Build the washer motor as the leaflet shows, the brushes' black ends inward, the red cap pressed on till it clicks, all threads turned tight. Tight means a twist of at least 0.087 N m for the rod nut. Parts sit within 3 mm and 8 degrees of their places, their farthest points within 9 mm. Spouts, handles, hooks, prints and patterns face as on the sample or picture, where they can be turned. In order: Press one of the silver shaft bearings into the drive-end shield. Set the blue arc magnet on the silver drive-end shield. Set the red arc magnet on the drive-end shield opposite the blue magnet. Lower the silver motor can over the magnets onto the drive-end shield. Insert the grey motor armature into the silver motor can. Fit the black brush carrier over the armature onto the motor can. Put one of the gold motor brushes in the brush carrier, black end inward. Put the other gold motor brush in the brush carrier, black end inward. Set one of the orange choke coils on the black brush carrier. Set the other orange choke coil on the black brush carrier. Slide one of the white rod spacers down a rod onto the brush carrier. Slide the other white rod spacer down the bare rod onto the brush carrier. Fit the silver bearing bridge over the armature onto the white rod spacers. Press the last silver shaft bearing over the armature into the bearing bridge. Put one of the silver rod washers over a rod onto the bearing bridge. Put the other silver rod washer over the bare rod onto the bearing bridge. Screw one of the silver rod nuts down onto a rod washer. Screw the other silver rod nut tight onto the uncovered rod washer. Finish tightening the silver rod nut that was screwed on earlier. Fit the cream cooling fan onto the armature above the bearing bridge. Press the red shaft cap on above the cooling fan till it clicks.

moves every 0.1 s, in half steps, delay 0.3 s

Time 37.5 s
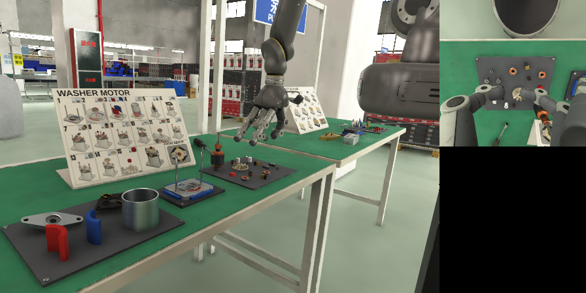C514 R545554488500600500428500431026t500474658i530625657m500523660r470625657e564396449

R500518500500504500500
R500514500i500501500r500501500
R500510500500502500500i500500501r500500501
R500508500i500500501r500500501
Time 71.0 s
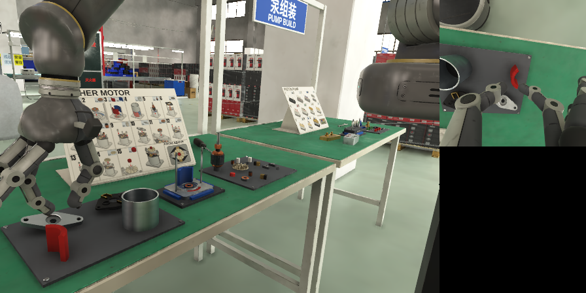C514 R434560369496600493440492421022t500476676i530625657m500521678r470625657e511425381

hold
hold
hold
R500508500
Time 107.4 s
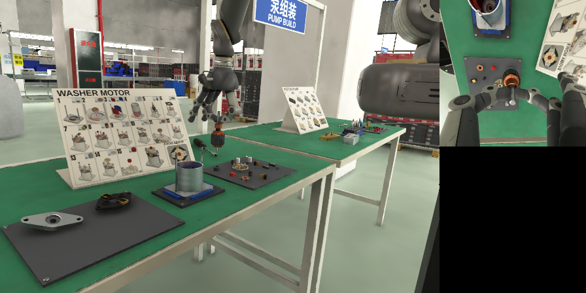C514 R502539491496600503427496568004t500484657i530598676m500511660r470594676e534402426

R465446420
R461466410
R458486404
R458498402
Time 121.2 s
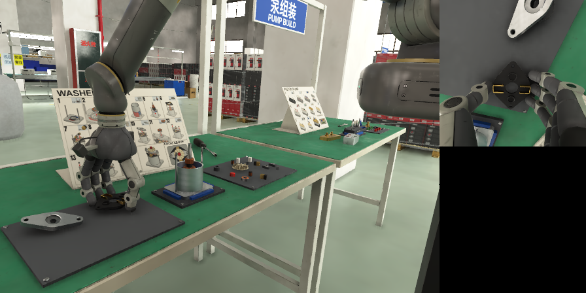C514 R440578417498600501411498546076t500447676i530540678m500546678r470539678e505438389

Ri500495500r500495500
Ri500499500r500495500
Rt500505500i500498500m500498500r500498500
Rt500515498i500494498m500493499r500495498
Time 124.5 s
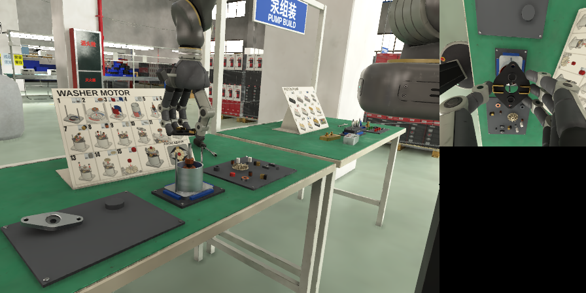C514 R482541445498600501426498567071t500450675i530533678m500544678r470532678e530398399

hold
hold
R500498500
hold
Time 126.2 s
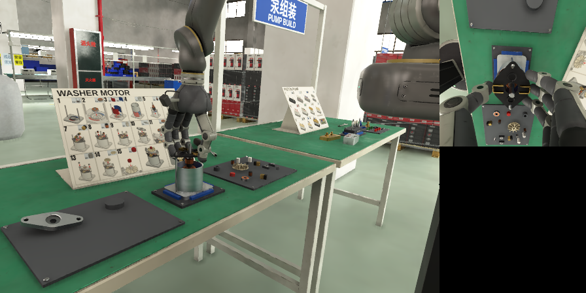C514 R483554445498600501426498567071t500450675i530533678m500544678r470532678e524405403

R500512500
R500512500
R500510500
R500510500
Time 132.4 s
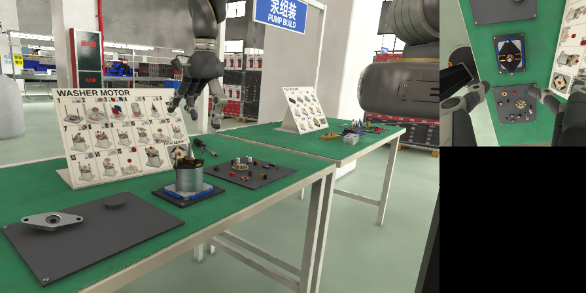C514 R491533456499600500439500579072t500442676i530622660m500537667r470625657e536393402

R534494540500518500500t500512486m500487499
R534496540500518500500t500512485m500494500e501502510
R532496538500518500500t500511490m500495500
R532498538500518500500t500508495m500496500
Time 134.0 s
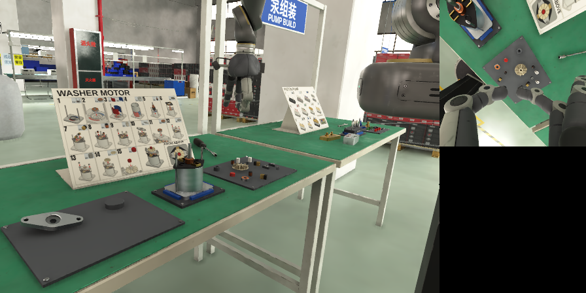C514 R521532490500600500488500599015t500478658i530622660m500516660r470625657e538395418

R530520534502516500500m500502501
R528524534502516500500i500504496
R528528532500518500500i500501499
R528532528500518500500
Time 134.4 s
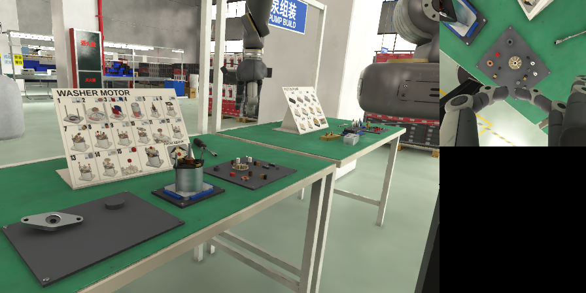C514 R528535497500600499502501600011t500480657i530622659m500515659r470624657e537399425

R526536529500518500500
R521538525502518500500
R519542521502516500500e486534527
R517544517500516500500
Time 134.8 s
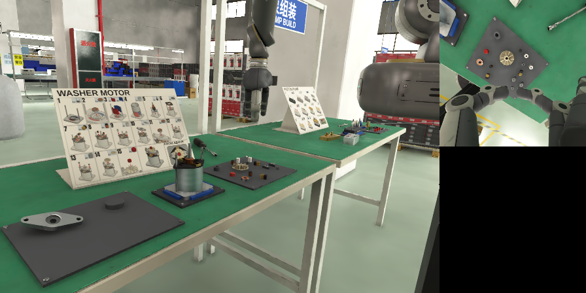C514 R534542504500600499516501599013t500481658i530625657m500517660r470625657e536404432

R513546515500516500500
R511548513502514500500
R509550510502514500500
R508550508502514500500
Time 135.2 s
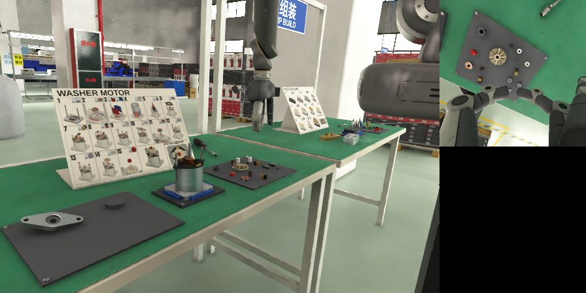C514 R538551509500600499528501596013t500481658i530625657m500517660r470625657e533412439

R506550506500514502500
R502548504500514502500
R502542502502510500500
R500534498502506500500
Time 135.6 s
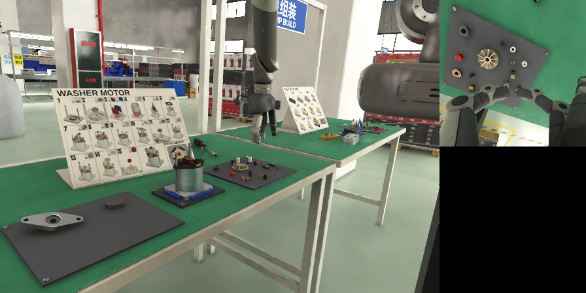C514 R540563511500600499538501592013t500481658i530625657m500517660r470625657e530420445

R500526500
R502518500
R500510500
hold
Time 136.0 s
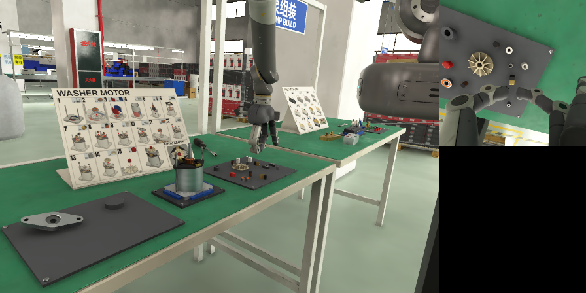C514 R540571511500600500545500589013t500481658i530625657m500517660r470625657e529426449

hold
R500500500
hold
R500502500
R500506500500498500500
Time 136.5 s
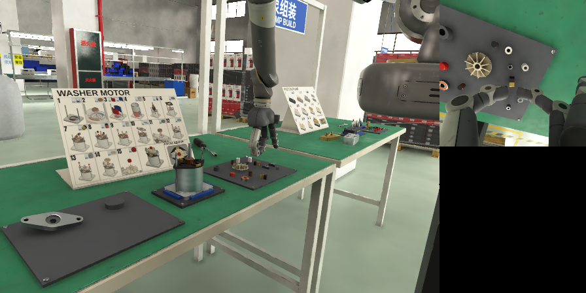C514 R540573512500600500545500589013t500481658i530625657m500517660r470625657e529428450

R500514500500496500500
R498520500500496500500
R498524498500496500500
R498522500
R500518500
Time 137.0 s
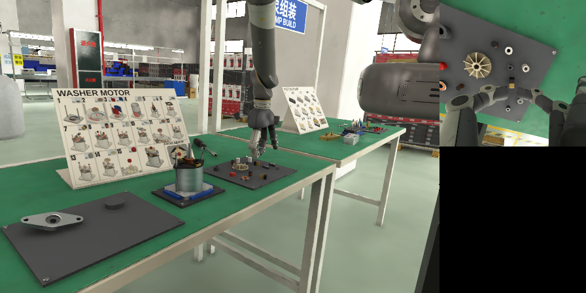C514 R540575512500600500544500590013t500481658i530625657m500517660r470625657e529429451

R500512500
R500506500
hold
hold
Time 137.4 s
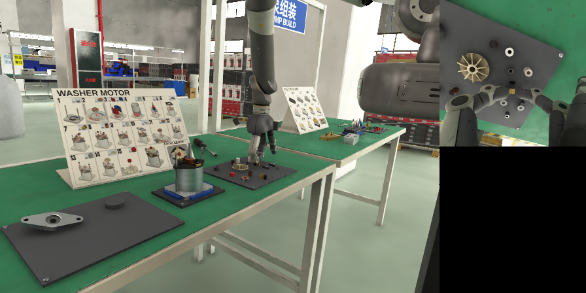C514 R540580512500600500542500591013t500481658i530625657m500517660r470625657e529432453

Rt500505500m500496500
R500500500m500495500
Rt500505500
Rt500504500m500495500
Rt500501499m500497498
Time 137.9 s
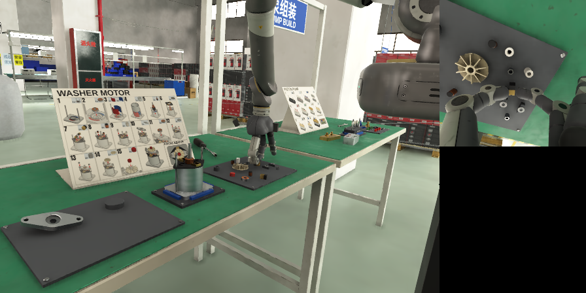C514 R540581512500600500542500591012t500481658i530625657m500516660r470625657e529433453

Rt500501498i500496503m500495497r500497502
Rt500503498i500495504m500494497r500496503
Rt500504498i500493505m500494497r500496504
Ri500493505m500493497r500492506
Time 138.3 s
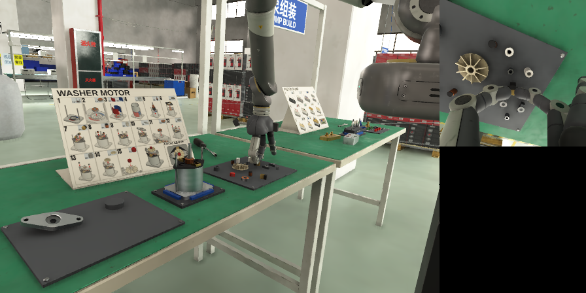C514 R540580512500600500542500591005t500485659i530625657m500513661r470625657e529432453

R500502500t500505498i500494505
Rt500505497i500495504m500492496r500493505
Rt500506497i500495504m500491496r500493505
R500494500i500493505m500490495r500493505
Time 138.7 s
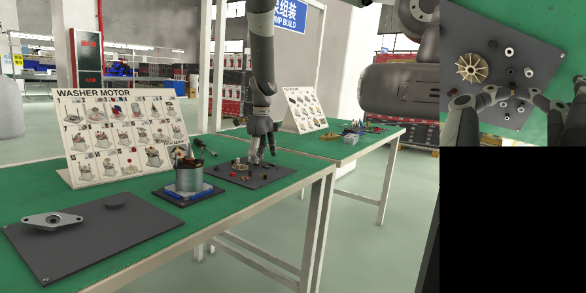C514 R540581512500600500542500591005t500485658i530617662m500513660r470620661e529433453

R500484500i500493505m500489495r500493505
R500464498t500507496i500494504m500489494r500494504
R500446496502502498500t500508495i500496502m500488493e494464468
R494424492504506498500e491452452
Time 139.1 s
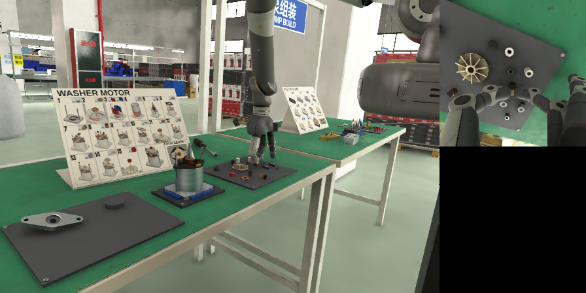C514 R540580512500600500542500591005t500485658i530611667m500512660r470610668e529432453

R489410487504506498500t500509495i500496502m500486492r500497501e493442440
R483404477504508498500i500494503r500497502
R474406465504508498500t500510494i500494503m500485491r500496502
R463412452504508496500i500494503m500484491r500494503
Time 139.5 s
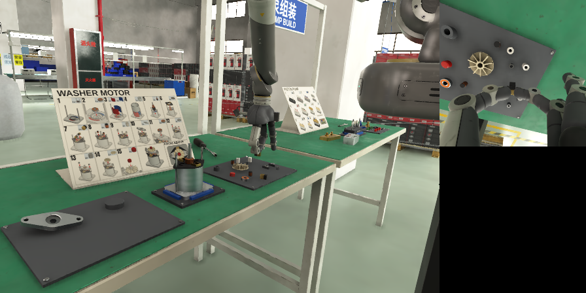C514 R540569511501600501544498590004t500484658i530605671m500512660r470605671e528424447

R455422441504508496500i500495502r500496502
R448440431504508496500i500496502r500496502
R444454423504508496500r500496501
R437468417504510496500
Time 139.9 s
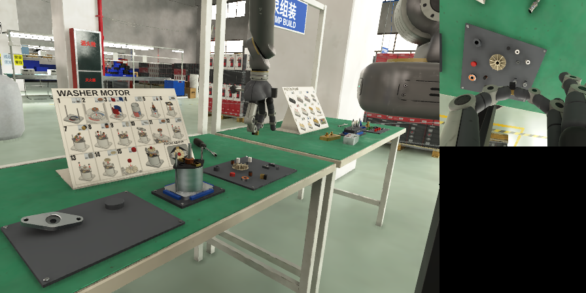C514 R534548504502600505549494587004t500485658i530599674m500512660r470601674e528410429

R435480416504510496500e482502399
R435490414504508494500
R435498414504508496500
R435502414504508496500
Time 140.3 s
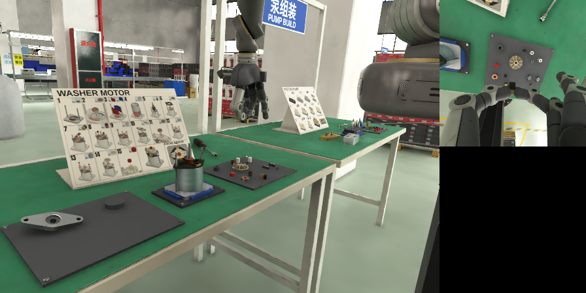C514 R522537487505600509555490583004t500485658i530595676m500512660r470595676e526403407

R437504415504508496500
R435506414502508496500
R435510414504508498500
R437516415504508498500
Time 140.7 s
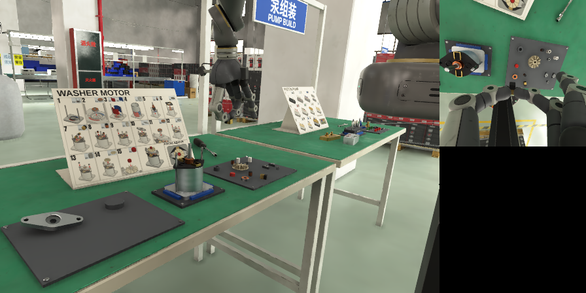C514 R508536468509599512560485579004t500485658i530595676m500512660r470595676e523406385

R441526419502506496500
R457548444502504498500
R476566473e473552482
R493564490
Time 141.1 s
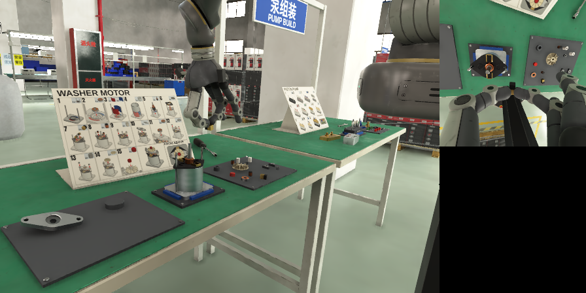C514 R494538449512598514565481574004t500485658i530595676m500512660r470595676e522413367

R500552498
R500536500
R500520502
R502508500500502500500
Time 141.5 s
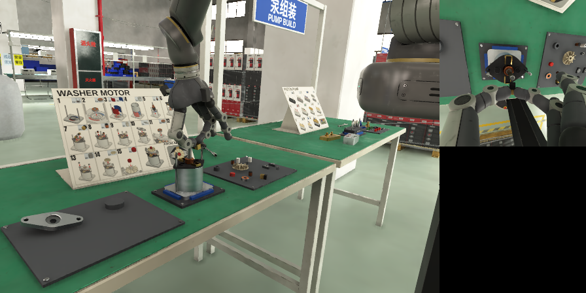C514 R487550441514598515566479572004t500485658i530595676m500512660r470595676e517424362

R502502500
hold
hold
R500500502
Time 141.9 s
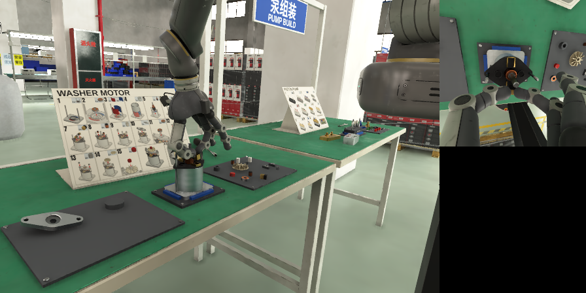C514 R488556441514598515566480572004t500485658i530595676m500512660r470595676e515427363

R498504500
R498508500
R498510500
R498510500
R498508500
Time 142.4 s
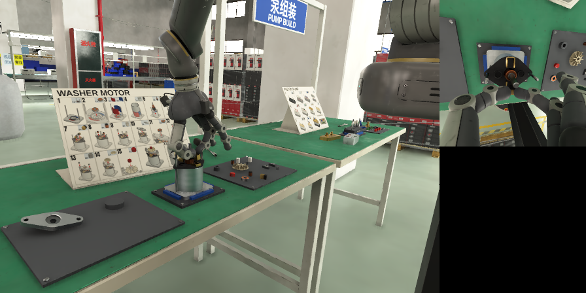C514 R487556441514598515566480572004t500485658i530595676m500512660r470595676e515427363

R498504498
R498502498498500502500
R498502498496498504500
R500500500492500508500
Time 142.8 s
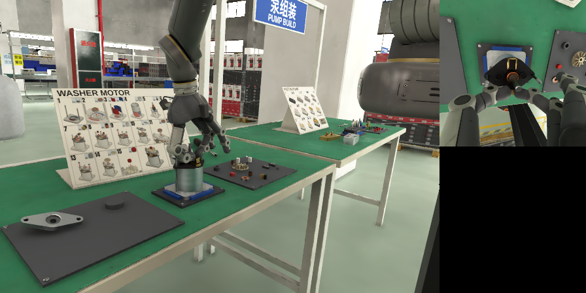C514 R487558441514598515566479572004t500485658i530595676m500512660r470595676e514429363

R502500502487500513500
R502502504483500515500
R504502504481500517500
R504504504485500515500
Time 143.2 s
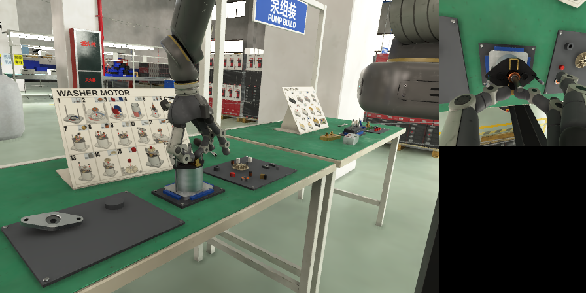C514 R487559441511599512567484573004t500485659i530595676m500512660r470595676e514426366

R502506502490500507500
R502508500
R500508500500500500500
R502506500
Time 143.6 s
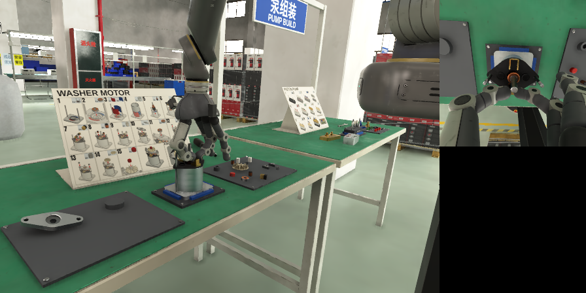C514 R487559441499600500568501574004t500485659i530595676m500512660r470595676e515418379

hold
hold
R500502500
R500500502t500508495m500488493
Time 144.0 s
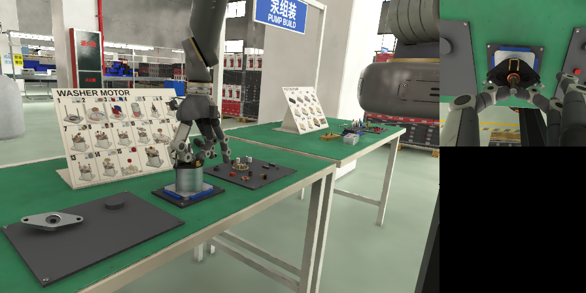C514 R487560441498600498567502574004t500485658i530595676m500512660r470595676e515418381

R500498502t500503499m500496498
Rt500499500m500501500
Rt500498500m500502500
Rt500496500m500504500
Rt500496500i500508496m500505500r500509496
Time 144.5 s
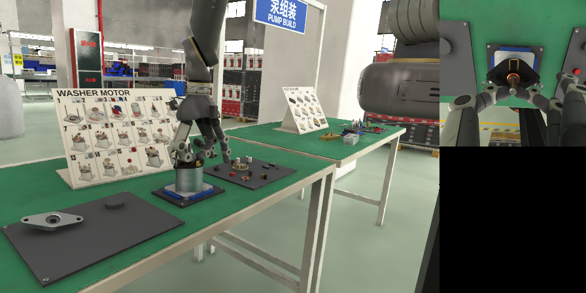C514 R487560441499600498568502574004t500484659i530595676m500512661r470595676e515418381

Ri500518490r500519490
Ri500520488r500518490
Ri500518488r500516489
Ri500514490r500513490
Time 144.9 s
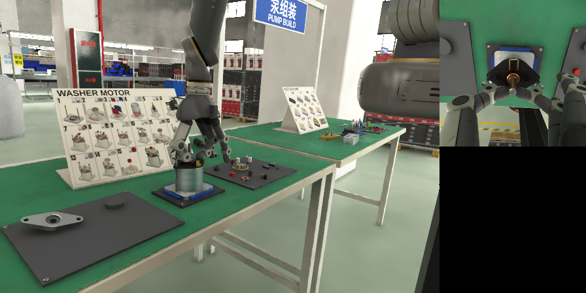C514 R487560441499600498568502574011t500481659i530599675m500516660r470599674e515418381

R502498500i500510493r500510492
R502490500
R500476500i500502498r500504497
R502460500
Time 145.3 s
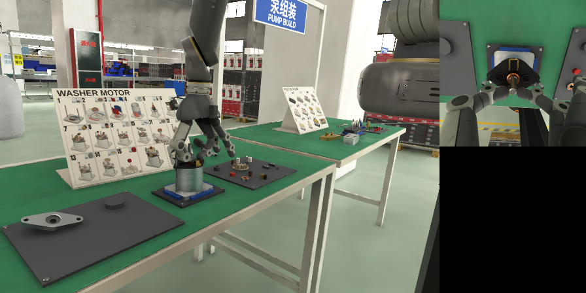C514 R487560441499600498568502574014t500480658i530621660m500517661r470619661e515418381

R508448506500498498500t500501500i500502498
R533450524502494498500
R562460540504490498500i500504496
R577474552502488498500
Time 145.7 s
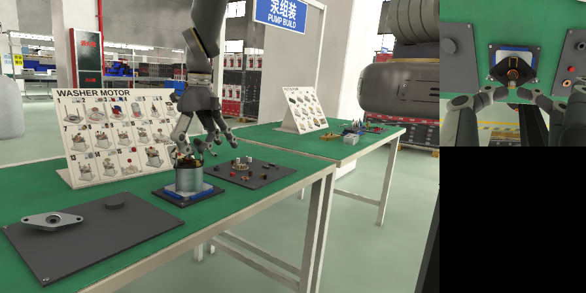C514 R488553441499600498567502574014t500480658i530622660m500517661r470625657e517415380

R581486555502488496500
R581494555504488496500e510484537
R581498553504488496500i500504496
R581504553506488496500i500503497
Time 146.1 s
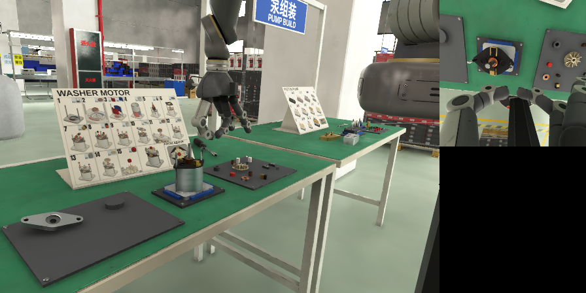C514 R501545450500600500562500579013t500481658i530622659m500517660r470625657e523406384

R581510553506488496500
R579520552504486496500
R575534550504486498500
R567550544506488498500
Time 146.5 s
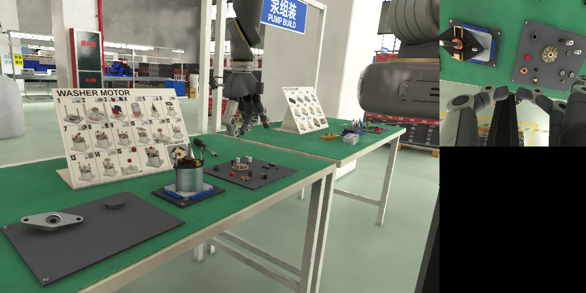C514 R519546463502600504554495584013t500481658i530622660m500517661r470625657e526402394

R558564537506488498500
R542572526504490498500
R527572516504492498500i500503497
R513562509504492500500e497534560
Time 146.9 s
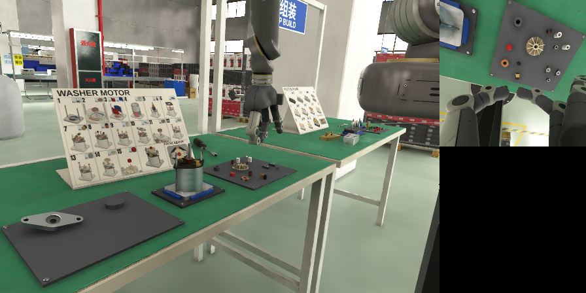C514 R535555473504600507544492589013t500481658i530621660m500517661r470625657e527403411

R506550504504494500500e501526546
R502534500i500503497e504518534
R500520500
hold
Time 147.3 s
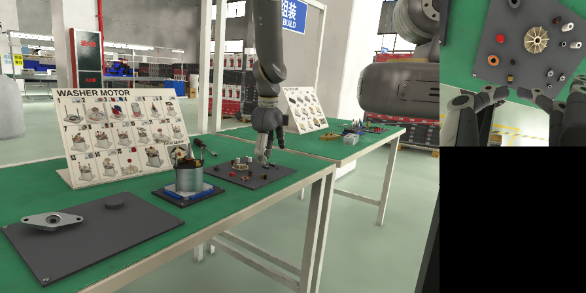C514 R540570476504599510538489592013t500481658i530620661m500517661r470625657e526411427

Ri500503497
R500498500500498500500
R500500500i500503497
R500502500500500500500i500503497
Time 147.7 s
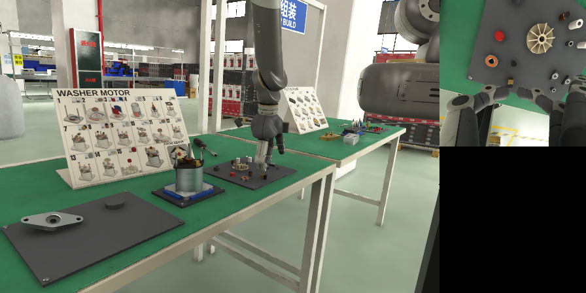C514 R541574476504599511538489592013t500481658i530619662m500517661r470625657e527414433

R500506500500504500500i500503497
R500514498500508500500
R500520498500510500500i500505496
R502522498502510500500
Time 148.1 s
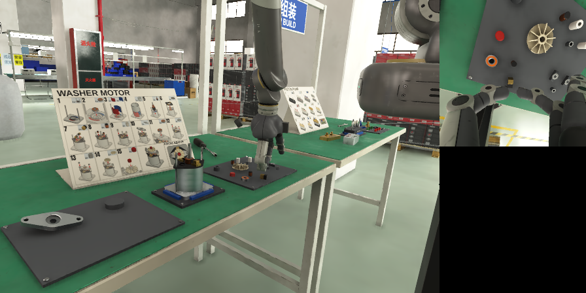C514 R541574476504599511537489592013t500481658i530617664m500517661r470625657e527414433

R502522498
R500518500i500505496
R500512500i500505496
R500506500
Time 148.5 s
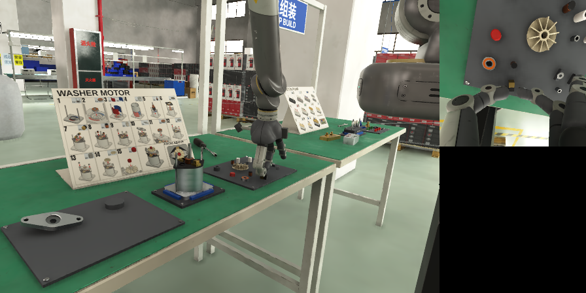C514 R541578476505599511544488589013t500481658i530619662m500517661r470625657e525417435

R498502500
Ri500502498
R500500500
Rt500504500i500502498m500495500
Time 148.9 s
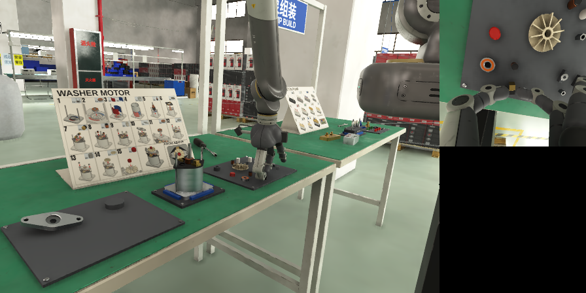C514 R541581476505599511544488589013t500481658i530623658m500517661r470625657e525419436

Rt500505500
R500500500m500494500
Rt500504499m500494499
Rt500501499i500502498m500496498
Rt500502497i500500499m500494496r500496504
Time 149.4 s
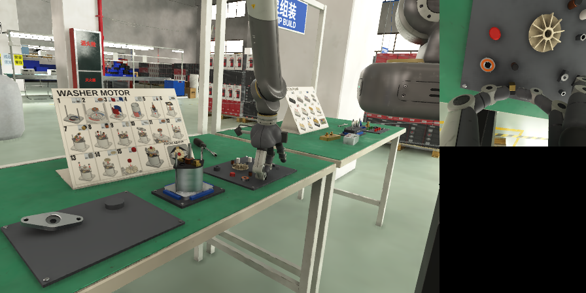C514 R541581476505599511544488589008t500483658i530622659m500514661r470625657e525419436

Ri500499501m500495497r500494505
Rt500504498i500498501m500494497r500494505
Ri500499501m500494497r500495504
Rt500505498i500498501m500493497r500494504
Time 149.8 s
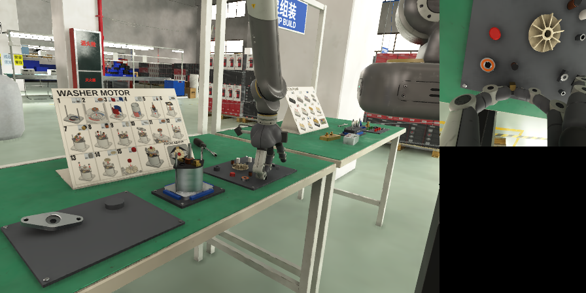C514 R541581476505599511544488589005t500484658i530621660m500513660r470624657e525419436

Ri500495504m500492496r500493505
Rt500506497m500491496r500493505
R500494500i500494505m500490495r500493505
R500484500r500493504
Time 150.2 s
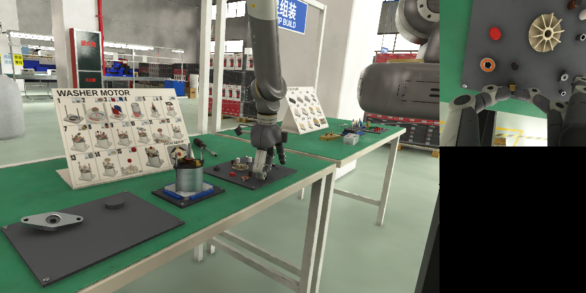C514 R541581476505599511544488589005t500484658i530619662m500512660r470617663e525419436

R500466500t500507496i500497502m500489494
R500448500i500499500r500495503
R498428498500502500500t500508495m500488493r500496502
R494412496502506498500t500509495i500502498m500487493r500495503
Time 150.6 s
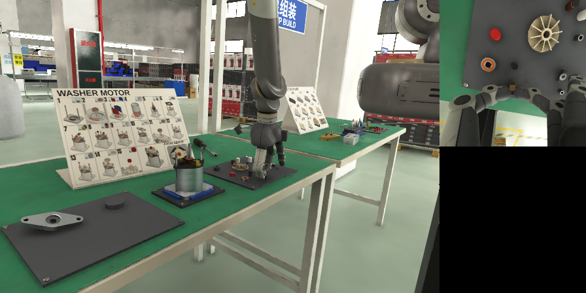C514 R541579476505599511544488589005t500484658i530613667m500512660r470609669e525418436

R486404493504508496500e506448399
R473404488506508496500i500504498m500486491r500496502e519446405
R461410482506508496500t500510494i500503498m500485491r500495502e521454405
R447420477506510496500e519466407
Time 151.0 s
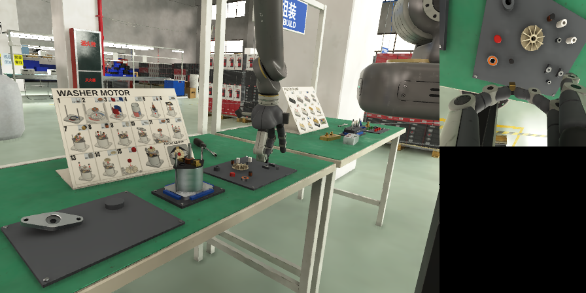C514 R540564476505599512545487588005t500484658i530606671m500512660r470603672e527408423

R428436470506510494500i500499500r500496502e511482413
R418452463506510494500i500498501e495502412
R410468461506510494500i500496502
R404482459506510496500i500495503
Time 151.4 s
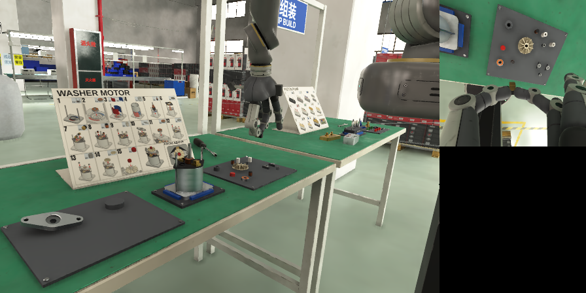C514 R532544472508598515551482584004t500485658i530608670m500512660r470598675e532397402

R401494458506510496500
R403502457506510496500i500495503r500499500
R403506457506508496500
R405510457506508496500
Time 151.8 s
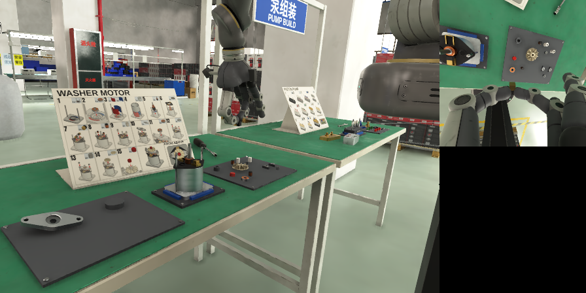C514 R513536464513597519557477579004t500485658i530605672m500512660r470595676e529400384

R408518459504508496500
R414530463504508498500
R440550475502506500500
R471568488502502500500
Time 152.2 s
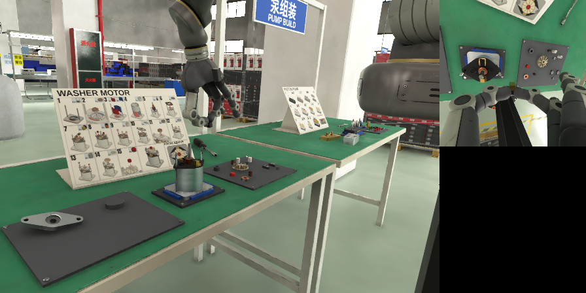C514 R492537454519596522561471573004t500485658i530600674m500512660r470594676e521412371

R492564498
R500552500
R502534500
R502520500
